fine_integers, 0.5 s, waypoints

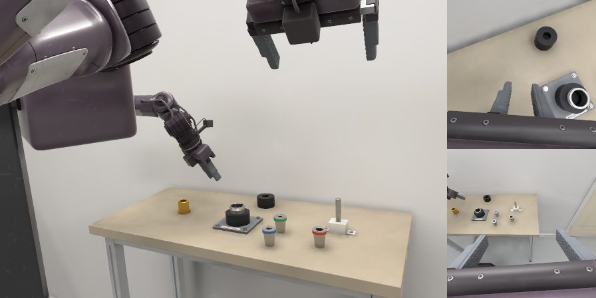R 268 -410 454, 70 44 -57, 55 -84 2, 110. L 481 244 126, 52 -1 -85, -1 -100 0, 31. Base. Camera -98 -751 434, 52 83 -19, 84 -54 -7
26847,-41014,45441,-24698,-7463,-13070,11000,48075,24399,12559,30218,-196,8466,3117,0,0,0

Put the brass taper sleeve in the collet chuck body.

26872,-41043,45428,-24697,-7465,-13082,11000,45588,26613,10912,33285,-7402,4517,6517,-12,-4,-2
